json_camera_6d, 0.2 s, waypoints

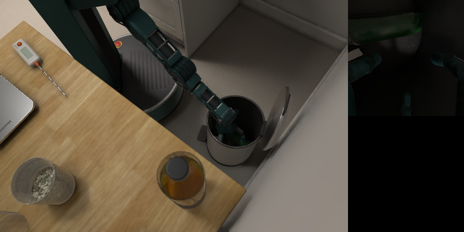R 279 120 1301, 33 70 63, 23 59 -77, 93, tips 0 -55 153, 48 28 153, -47 27 152. Camera 1412, -12 -40 -91
{"arm": {"position": [0.279, 0.120, 1.301], "rotation": [0.917, -0.398, -0.031, 0.230, 0.591, -0.774], "gripper": 0.093, "thumb": [0.000, -0.055, 0.153], "index": [0.048, 0.028, 0.153], "middle": [-0.047, 0.027, 0.152]}}

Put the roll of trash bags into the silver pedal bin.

{"arm": {"position": [0.276, 0.110, 1.279], "rotation": [0.917, -0.398, -0.031, 0.230, 0.591, -0.774], "gripper": 0.093, "thumb": [0.000, -0.055, 0.153], "index": [0.048, 0.028, 0.153], "middle": [-0.047, 0.027, 0.152]}}
